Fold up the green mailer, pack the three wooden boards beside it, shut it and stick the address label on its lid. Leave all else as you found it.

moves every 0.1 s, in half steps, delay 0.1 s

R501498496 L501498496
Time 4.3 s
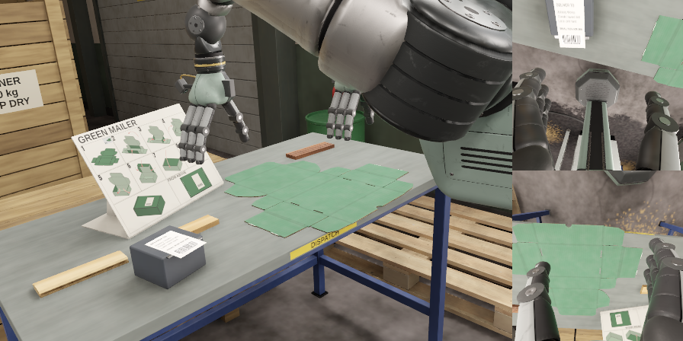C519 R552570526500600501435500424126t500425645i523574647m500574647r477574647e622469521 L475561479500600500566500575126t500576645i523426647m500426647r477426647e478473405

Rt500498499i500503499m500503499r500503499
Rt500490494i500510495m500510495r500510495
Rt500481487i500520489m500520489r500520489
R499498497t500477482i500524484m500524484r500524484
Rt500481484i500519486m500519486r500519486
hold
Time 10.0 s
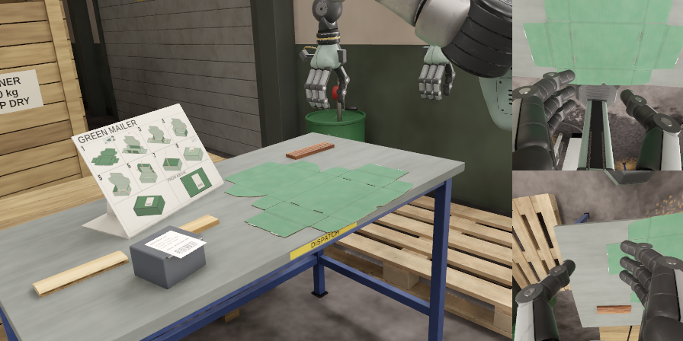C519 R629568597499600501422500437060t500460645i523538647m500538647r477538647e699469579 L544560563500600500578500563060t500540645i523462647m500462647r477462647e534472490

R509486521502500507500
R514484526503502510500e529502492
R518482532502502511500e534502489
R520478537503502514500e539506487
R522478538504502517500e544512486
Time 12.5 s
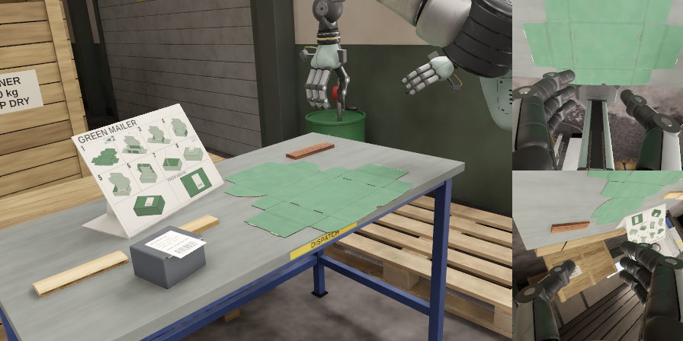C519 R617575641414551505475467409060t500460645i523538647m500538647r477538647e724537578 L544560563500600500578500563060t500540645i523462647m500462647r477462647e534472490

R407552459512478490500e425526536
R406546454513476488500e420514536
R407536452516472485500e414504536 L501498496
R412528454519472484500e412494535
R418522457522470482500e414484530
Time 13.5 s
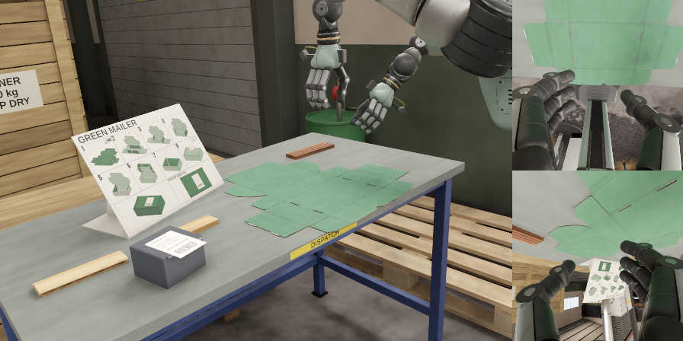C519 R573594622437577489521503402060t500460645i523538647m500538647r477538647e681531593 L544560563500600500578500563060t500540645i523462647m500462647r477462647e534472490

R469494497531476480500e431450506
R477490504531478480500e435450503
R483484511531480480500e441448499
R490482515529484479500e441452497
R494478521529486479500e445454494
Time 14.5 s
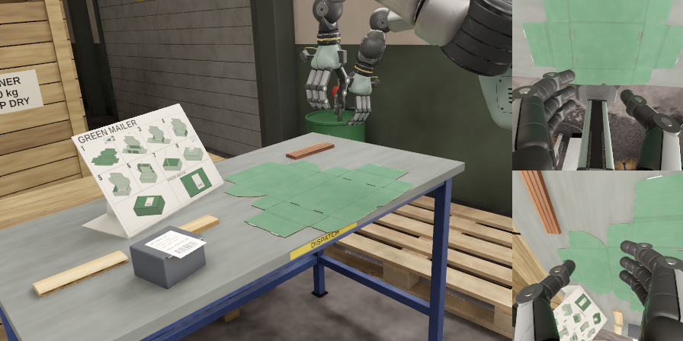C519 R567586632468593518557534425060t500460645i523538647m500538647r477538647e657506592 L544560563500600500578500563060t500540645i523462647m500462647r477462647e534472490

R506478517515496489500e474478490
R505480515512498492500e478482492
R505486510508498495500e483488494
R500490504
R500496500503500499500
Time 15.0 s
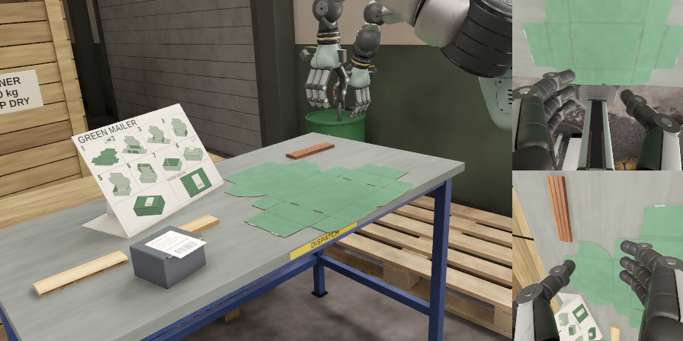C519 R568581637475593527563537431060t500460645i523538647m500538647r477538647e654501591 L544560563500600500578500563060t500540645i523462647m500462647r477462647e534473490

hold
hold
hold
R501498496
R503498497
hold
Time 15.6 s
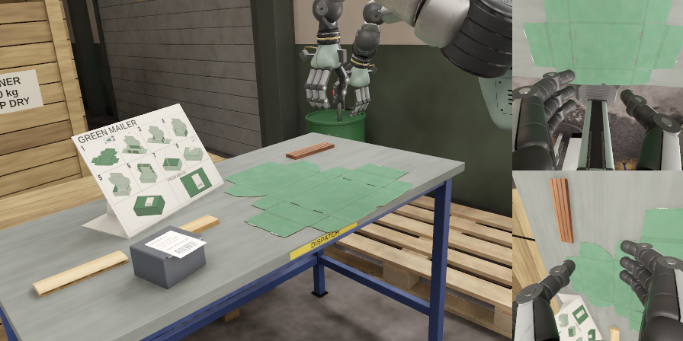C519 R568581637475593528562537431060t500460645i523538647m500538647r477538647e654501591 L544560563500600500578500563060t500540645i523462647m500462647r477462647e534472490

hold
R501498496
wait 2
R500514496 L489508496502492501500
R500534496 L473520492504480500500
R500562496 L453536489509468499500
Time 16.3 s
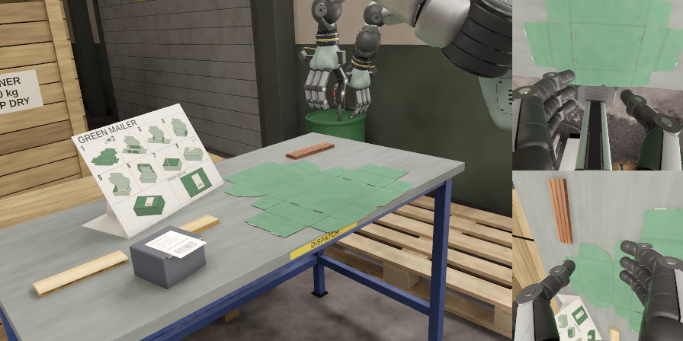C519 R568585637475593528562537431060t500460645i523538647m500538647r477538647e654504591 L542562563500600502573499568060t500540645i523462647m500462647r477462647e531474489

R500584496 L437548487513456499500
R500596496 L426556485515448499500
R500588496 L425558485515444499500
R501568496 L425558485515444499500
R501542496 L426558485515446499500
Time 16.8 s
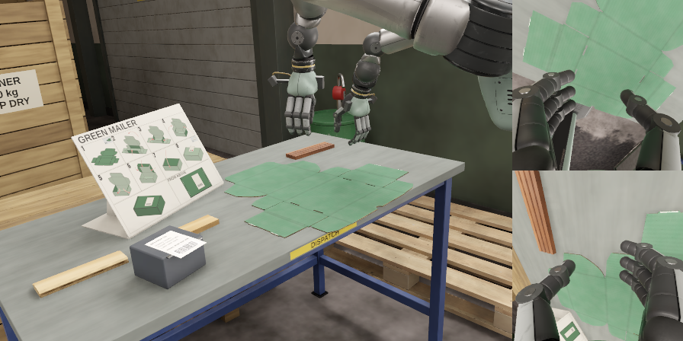C519 R568608637475593528563537431060t500460645i523538647m500538647r477538647e651516591 L522578561497599514533488593060t500540645i523462647m500462647r477462647e516486478

R501520496 L425560485515444499500
L424560486517444500500
L424558486517444500500
L426558487515444499500e481546482
L426560487515444501500e486544486
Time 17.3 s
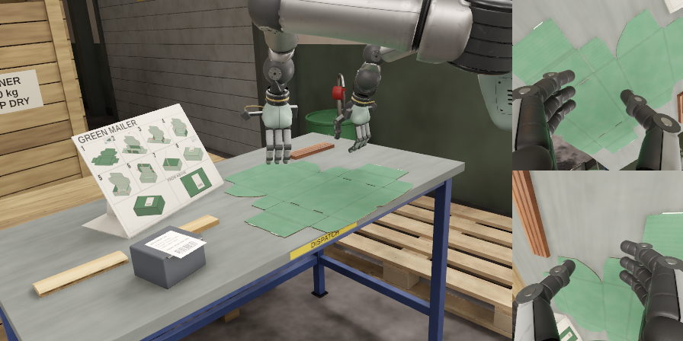C519 R568611636475593528563537431060t500460645i523538647m500538647r477538647e651518591 L500595558488596524481474595060t500540645i523462647m500462647r477462647e507500470

L426558487515444501500
L430556487515448499500
L434550488515452501500
L450538492510462502500
L468522494506476500500
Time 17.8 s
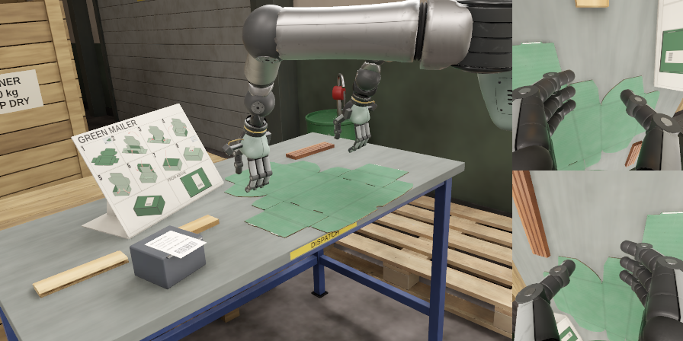C519 R568611636475593528563537431060t500460645i523538647m500538647r477538647e651518591 L481609555476593527441464572060t500540645i523462647m500462647r477462647e505512467

L488508498504488500500
L499502497502496501500
hold
hold
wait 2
R502498501 L504496501
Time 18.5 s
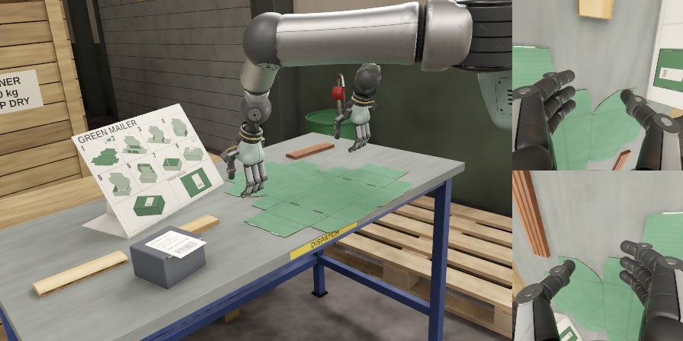C519 R568611636475593528563537431060t500460645i523538647m500538647r477538647e651518591 L479611555475593528437462568060t500540645i523462647m500462647r477462647e505513466

hold
hold
hold
R503514499 L501514496
R503532497 L500532496
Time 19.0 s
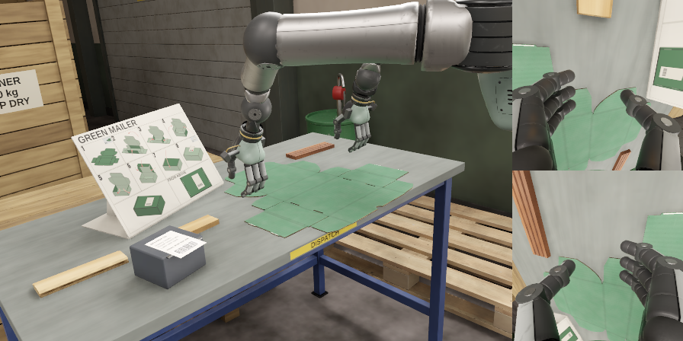C519 R568611637475593528562537431060t500460645i523538647m500538647r477538647e651519591 L479611555475593528437462568060t500540645i523462647m500462647r477462647e505514467

R503546497 L498546495
R504554500501500503500 L499552497
R504548500 L501548498
R503540497 L503538497
R501526496500500500500 L501526498
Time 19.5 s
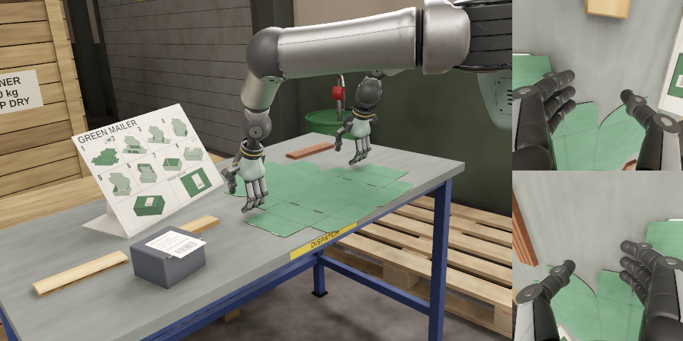C519 R568624637474592528562538432060t500460645i523538647m500538647r477538647e649526590 L479624555475593528437463568060t500540645i523462647m500462647r477462647e506521469

R501518496 L501518496
R501516498 L501514498i500499500
hold
Ri500503501m500503501r500503501
Li500497500m500497500r500497500
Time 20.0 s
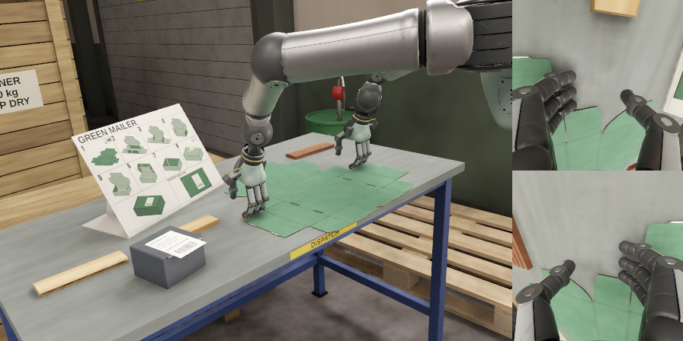C519 R568626637475593528562538431058t500460645i523536646m500536646r477536646e648527589 L479626555475593528437463568058t500540645i523464646m500464646r477464646e507522470

R501514498i500504501m500504501r500504501 L501512498
R508512490 L508510496i500496501m500496501r500496501
R517508478i500505501m500505501r500505501 L519506490499502502500r500496501
R534504461500502500500 L537504480500504500500i500495501m500495501r500495501
R551502449498504499500i500508501m500507501r500507501e551488517 L552502468i500494501m500494501r500494501e490490475
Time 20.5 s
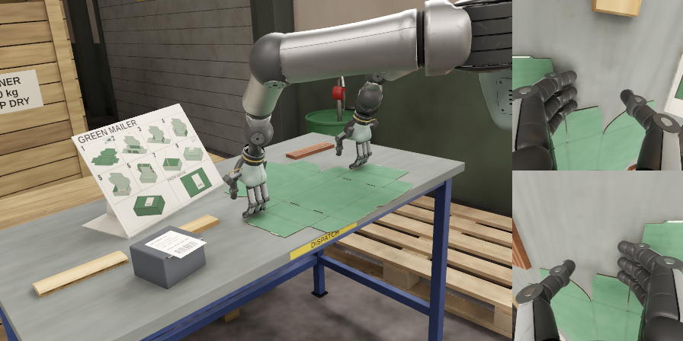C519 R570626634475593528562538431057t500460645i523535646m500535646r477535646e653526591 L481626554475593527438463569057t500540645i523465646m500465646r477465646e505521468

R566504444498504499500m500508501r500508501 L560502460498504499500i500493501m500493501r500493501
R570504443498504499500i500507501 L560504459496506499500i500493501
R572506446497504497500i500506501 L558506460m500494501
R566508450497504497500 L555506463499504497500
R551508461 L541506470499504497500r500495500
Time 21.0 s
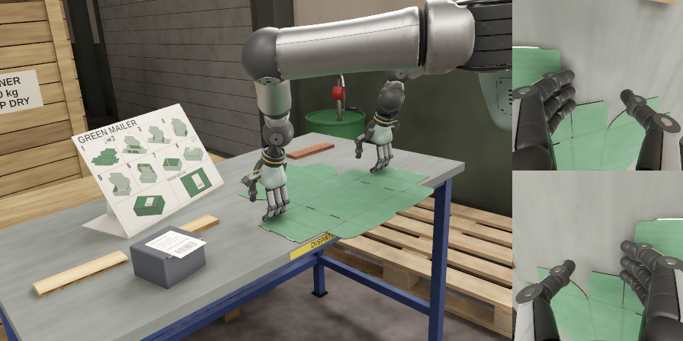C519 R586626620477593527560536428061t500460645i523538647m500539647r477539647e670523594 L495625545477593527440464572061t500540645i523462647m500462647r477462647e503519461

R536508473499502497500 L527506478m500495500
R520508486 L516506487498502499500
hold
Ri500505500 Lm500496500
R506508496500500500500 L504506495
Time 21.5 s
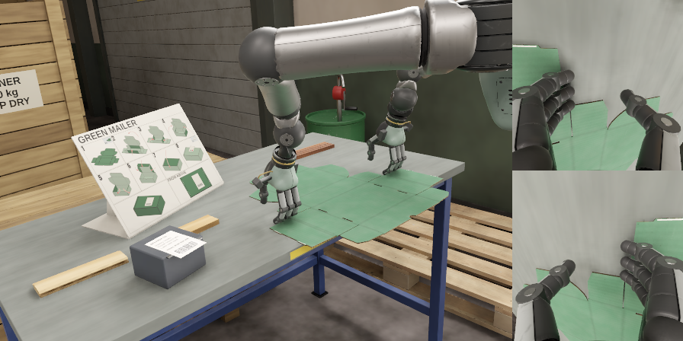C519 R591626616478594527559535427061t500460645i523538647m500539647r477539647e673523595 L500626542478594527441466573061t500540645i523462647m500461647r477461646e502519459

R508504496 L504504495
R507494498m500504500r500504500 L501490496i500496500r500497501
R502480501500500500500 L503474499m500497500
R493462497496502500500i500501500m500501500 L513458499i500500499m500501500r500501500
R484454486491504501500i500497500m500497500r500498500 L533452493502500501500i500503500m500503500r500503500
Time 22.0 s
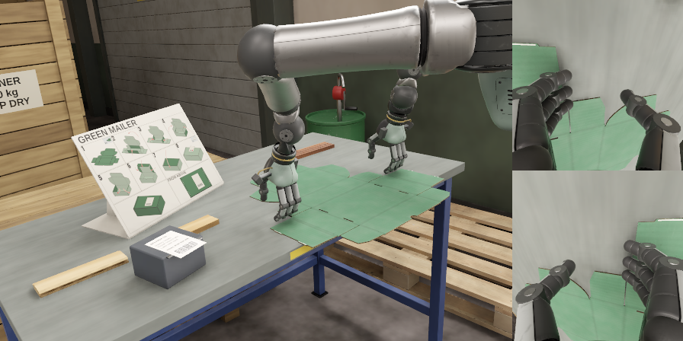C519 R591622616478594525558533426064t500460645i523542647m500542647r477542647e674521595 L501621541479594527441466573064t500540645i523459647m500458647r477458647e502517458

R471466464484508503500i500496500r500496500e487492501 L561462491504500501500r500503499e500480500
R458482446475510504500m500497500e463496497 L587480485506500500500m500503500e502488511
R453496438471512502500 L598490483506498500500r500501500e504500518
R451502432471512504500 L603492483504498501500i500501500m500501500e509506533
R450502428469512503500 L605494482504500501500e514506542
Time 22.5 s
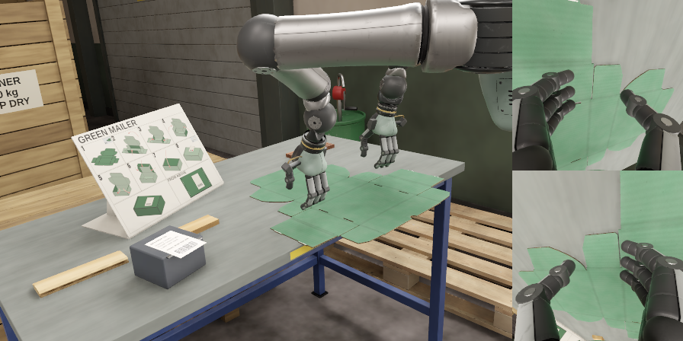C519 R580618602477597506550518415061t500460645i523539647m500539647r477538647e666521594 L523615538477592531441462571061t500540645i523461647m500462647r477461647e503514461

R449502425468512505500 L609494483506500502500e517508551
R451504426468514505500 L608494480506500502500e526510561
R452504429471512504500 L606494480504500500500e532508568
R459508440475510504500 L600496478504500500500e537506573
R465512451479510505500 L600494473504500501500e554494589
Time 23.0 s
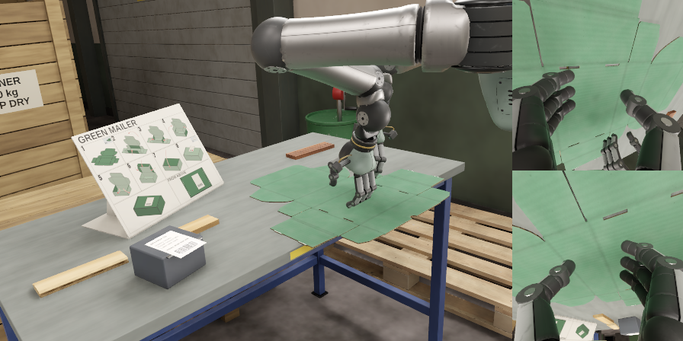C519 R566619582472594482539494408060t500460645i523539647m500539647r477538647e656528592 L552614533477590536441457569061t500540645i523462647m500462647r477461647e510516478

R480522469486506503500 L591500455502500501500e566470597
R493530485493502502500 L582506441e584452602
R498530493497500501500 L562518436e583470587
R501530496 L551532438500498500500e577506569
R501524498 L534552455e555538546
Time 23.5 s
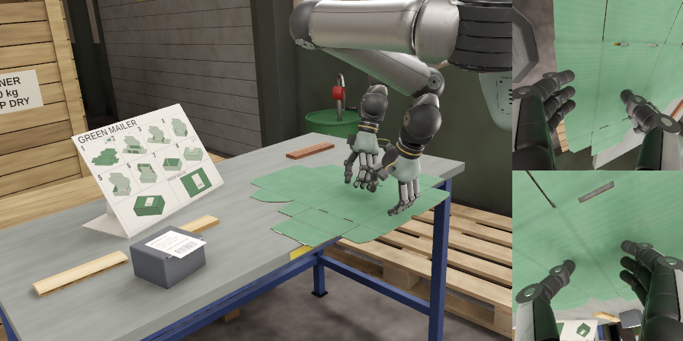C519 R563627578470593476537488408060t500460645i523539647m500539647r477538647e653533590 L573618518476590537442456568061t500540645i523462647m500462647r477461647e532510502

R499516497 L519566473
R501516496 L507560488
Ri500499500 L500542496
Rt500497501 L498520499
R502516494i500498500 L499506497
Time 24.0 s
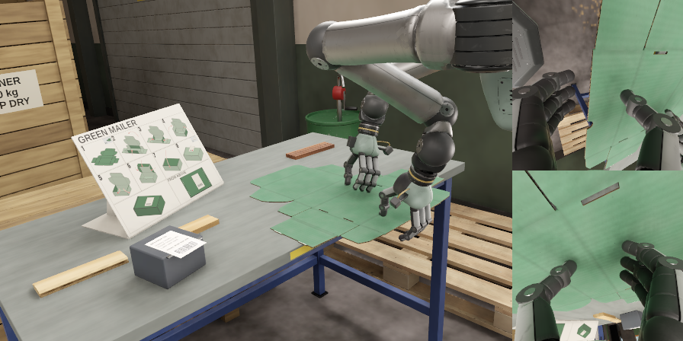C519 R563627579470593478537490408058t500463644i523540647m500539647r477538647e653534590 L575631515476590537442456568061t500540645i523462647m500462647r477461647e536521505

Rt500496501i500497500
hold
Rt500495501
Ri500496500
Rt500494501 L498500499
hold
Ri500496500 L498500499
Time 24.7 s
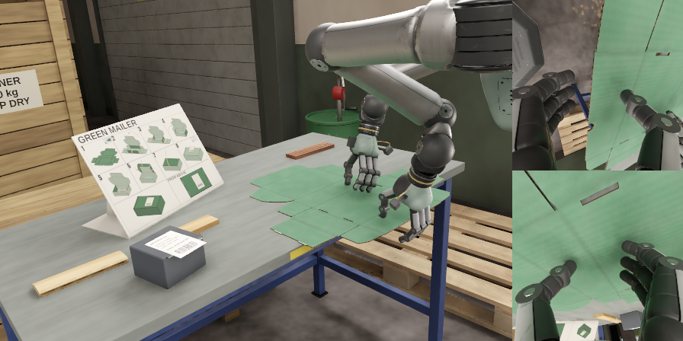C519 R563627578470593478537490408059t500462644i523539646m500539647r477538647e653534590 L575631515476590537441456568061t500540645i523462647m500462647r477461647e535521505

hold
Rt500493502
Ri500495501
L494498504
L488498515
Rt500493501i500496500 L482494525
L478486530499500497500e453492461
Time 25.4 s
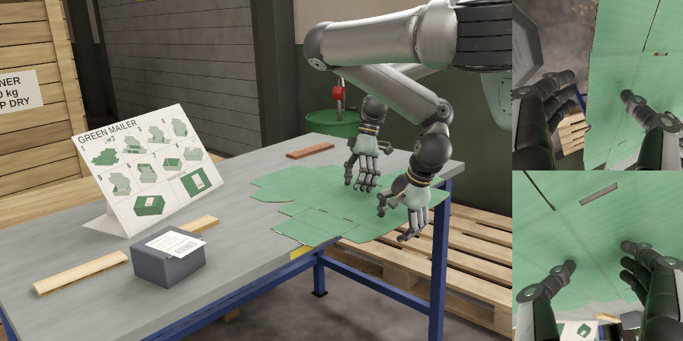C519 R563627578470593478537490408060t500461645i523538647m500539647r477538647e653534590 L573631517476590537442456568061t500540645i523462647m500462647r477461647e532520503

L477472528500502494500e434488443
L481458516500502487500e434468437
Rt500493501 L482448515501500481500t500497500i500503500r500500499e431452427
L479446522500500478500t500493499m500504499r500504499e432450413
Rt500497500i500499501 L473452533498502478500t500486498i500507499m500509499r500510499e439458411
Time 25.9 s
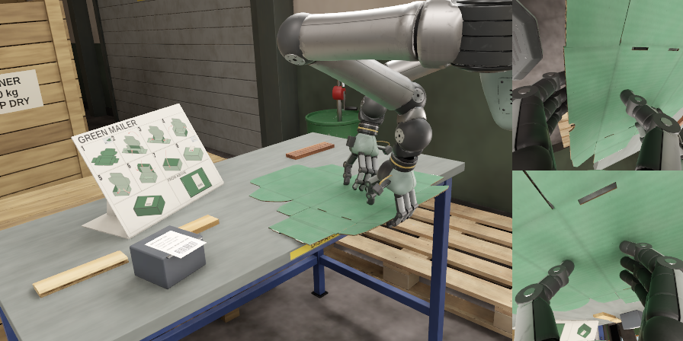C519 R562627578470593477537489408063t500458646i523536646m500539647r477538647e652533589 L568621523486592537438463569062t500539645i523463647m500460647r477457647e515511485

Rt500505499i500499501m500497500r500497500 L468460541495504479500t500477494i500512497m500514498r500516498e454464423
Rt500513498i500497501m500494499r500494499 L465472547490504481500t500480495i500511498m500513498r500516498
Rt500520496i500494500m500491498r500491498 L463482554487504482500t500482494i500511498m500513498r500515498
Rt500516497i500495500m500494499r500495499 L463498554487502484500t500496499i500505499m500506499r500508499
Rt500506499i500500501m500499500r500499500 L465510553486502486500t500513505i500500501m500502501r500504501
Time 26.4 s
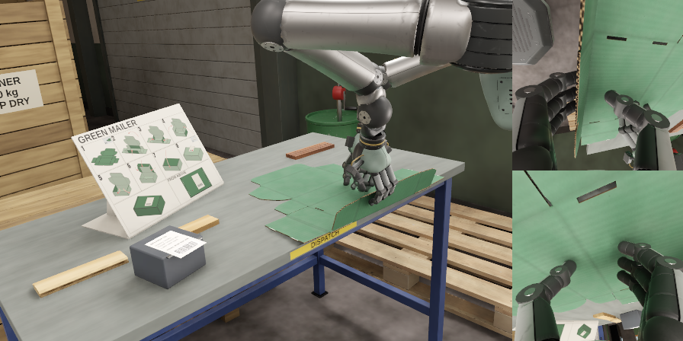C519 R562627578470593476537488408045t500469643i523530644m500532646r477531646e652534589 L559614534503596528436480574025t500514639i523474645m500472645r477469645e508506473

Rt500497501i500506503m500503501r500503501 L471516543487504489500t500516506i500497502m500500502
Rt500494502i500507503m500504501r500504501 L477518532490502492500i500497503r500504502
Rt500492502i500508503m500504501 L486516520495500496500m500502501r500505501
Rt500492502i500509503m500503500r500503500 L495508509498500499500
Rt500492502 Li500501500m500503500r500505500
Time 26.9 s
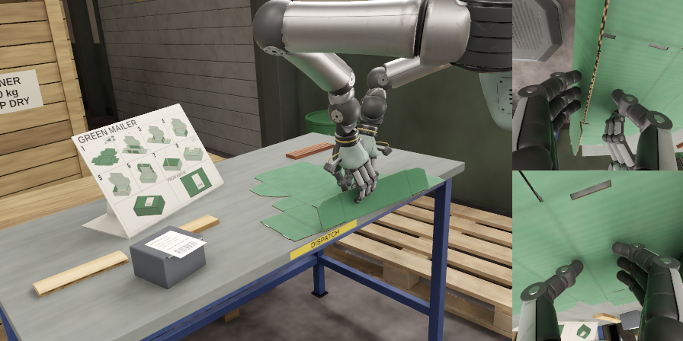C519 R562628578470592476537488408046t500471643i523527644m500535647r477534647e652534589 L553618542512597519436493577040t500529644i523470648m500471647r477471647e509508476

Rt500492502i500510503m500502500r500502500 L500504500i500502499
Rt500491501i500510502
R507514498499500497500 L498500499501500503500r500504499
R506516500496500494500r500501500 L498496499503502503500m500502500
R506518500494502493500m500501500 L499490497505506504500
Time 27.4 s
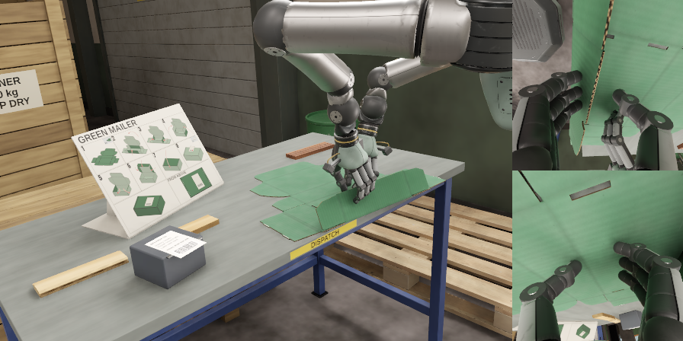C519 R562627578471593476537488408050t500469643i523532645m500537647r477536646e651533589 L553618542511597520437492577040t500529645i523472647m500472647r477472647e509508475

R506520500492502493500r500501500 L501482498508510507500
R507522498492500493500t500492502 L501482498508510507500m500502499
L501484498507508505500r500503499e498484493
L497492503
L495498509500502500500m500502499r500502499
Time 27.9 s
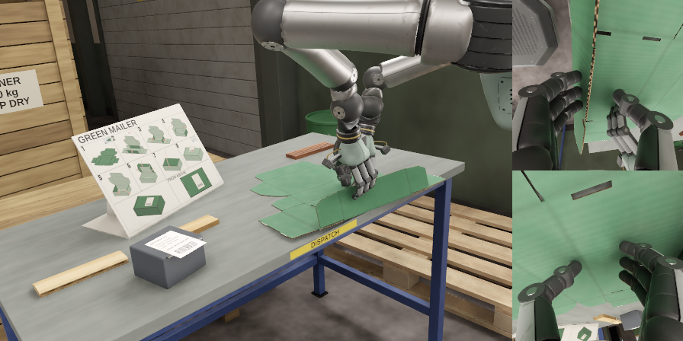C519 R562627578473592473536484408050t500470642i523536646m500537647r477537646e649533588 L553614541509596525444484581040t500530645i523471647m500472647r477473647e508505473

L491506514496502499500i500502499
L487510519494502498500i500503499r500502499
L486516520494502498500
L488520521493502495500i500504499r500501499
L489520517493500495500i500505499
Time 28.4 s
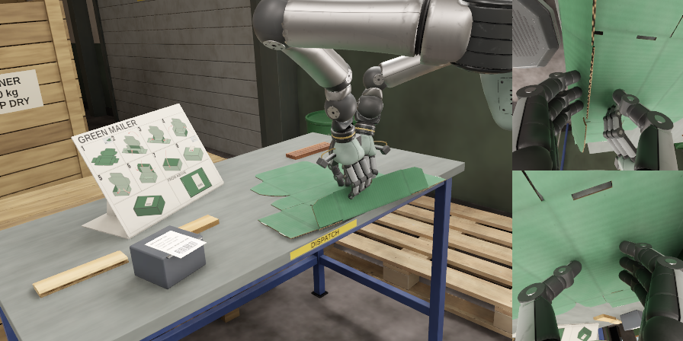C519 R562627578473592473536484408050t500469642i523537646m500537647r477537646e649533588 L550617545512597520445490583040t500530645i523469647m500472646r477474646e510507476

Rt500490503r500501500 L491516514496500499500i500506499r500499500
Rt500488503i500501500m500501500 L494512511i500507499m500503499r500498501
Rt500486503 L498508506498500499500i500508499m500503500r500498501
Rt500484503 L499504502i500509499m500502500
Rt500483503 Li500510499
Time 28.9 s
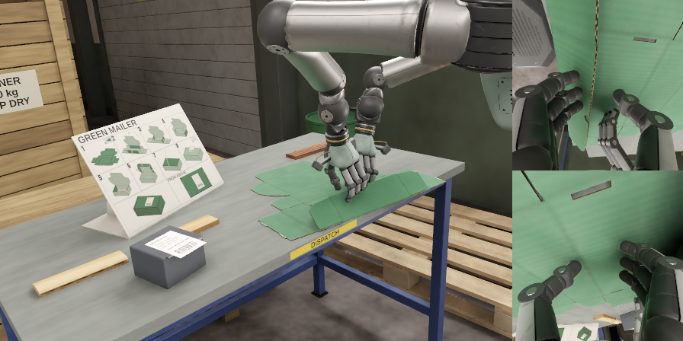C519 R562627578473592474537485408051t500468643i523537646m500538647r477538646e650533588 L549618547514598517445494583039t500530645i523468647m500473646r477473646e511508479

Rt500481503
Rt500480503 L496500500501502503500i500510498m500501500
Rt500479503 L491490495501504503500i500511498m500500501
Rt500479502 L496486482503504503500m500499500
Rt500478502 L511486470504502506500m500498500
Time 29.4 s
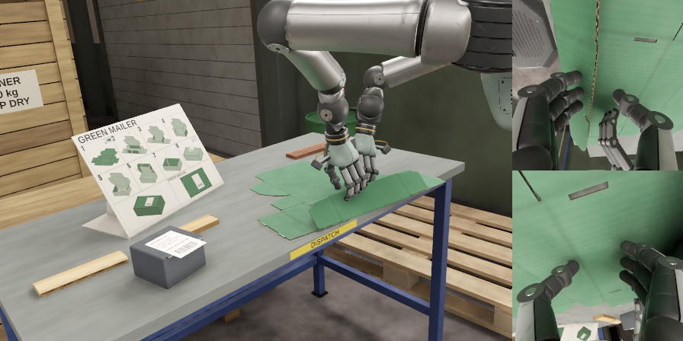C519 R562627578473592474537485408054t500466644i523538646m500538647r477538646e650533589 L549617546513598517447493584038t500530645i523473646m500474647r477473646e510506476

Rt500477502 L522490463505500510500
Rt500476502 L527496463505498510500e500486496
R506518502t500476501 L528502466505498510500t500497500i500499501m500504500r500503500
R506502502t500476501 L526506469505500510500t500496500i500497501m500505500r500505500
R514480503t500498501i500497500m500496500r500497500 L522510474505500510500t500496500i500496501m500505500
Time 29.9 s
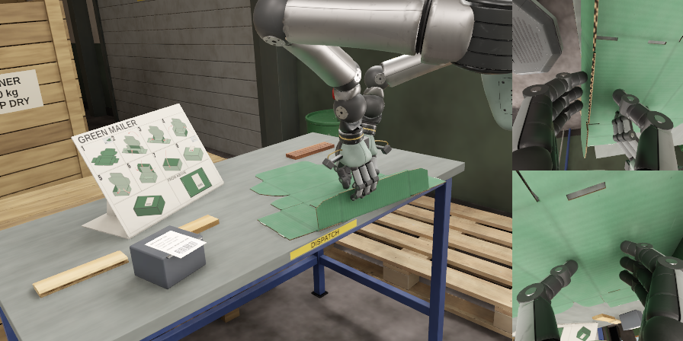C519 R562626578473593474536485408062t500458645i523538646m500538647r477538646e650533589 L555615536505597522447484583037t500528645i523477646m500474647r477474646e510504475

R527454495496498500500t500505499i500493500m500493500r500493500 L518510479505498510500t500496500m500505500r500505500
R547438490496496509500t500511499i500490500m500490500r500490500 L517506483504498512500t500496500m500505500r500505500
R573446482498494516500t500509499i500495500m500495500r500495500 L516504485505498510500t500496500m500505500r500505500
R593458479499494521500t500509499i500495500m500495500r500495500 L512504490504498508500t500496500m500505500r500505500
R600466478498494523500t500511500 L509502493t500496500m500505500r500505500
